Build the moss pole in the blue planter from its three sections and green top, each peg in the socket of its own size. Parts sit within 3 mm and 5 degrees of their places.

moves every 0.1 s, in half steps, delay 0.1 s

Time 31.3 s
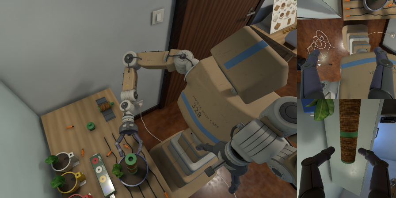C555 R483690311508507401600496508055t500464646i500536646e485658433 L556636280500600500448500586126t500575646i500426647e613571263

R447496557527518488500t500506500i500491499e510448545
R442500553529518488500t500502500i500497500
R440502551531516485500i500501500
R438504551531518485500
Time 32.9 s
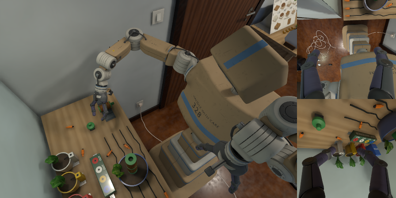C555 R437704365484583447578477442051t500466646i500533646e486634440 L556636280500600500448500586126t500575646i500426647e613571263

R482530572531518487500
R488532571531518487500
R494532569531518487500
R500538568531518485500
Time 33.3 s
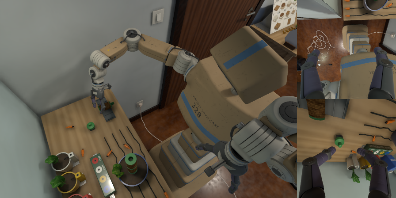C555 R433712383489595471566485426051t500466646i500533646e484633434 L556636280500600500448500586126t500575646i500426647e613571263

R506544568531518485500
R507548562529516488500
R509552555527514490500
R512550543521512490500
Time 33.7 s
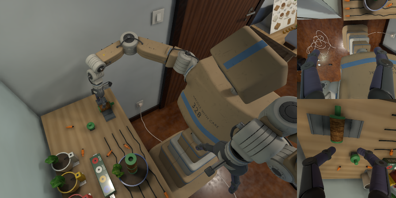C555 R433722396496599490556494417051t500466646i500533646e481635427 L556636280500600500448500586126t500575646i500426647e613571263

R511538529514510495500
R507522515508504497500
hold
R504498500502500500500
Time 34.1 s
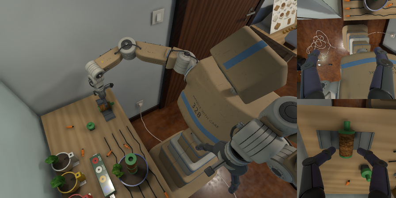C555 R435730402500600500551500414051t500466646i500533646e480638424 L556636280500600500448500586126t500575646i500426647e613571263

hold
hold
R502506500
R502516498
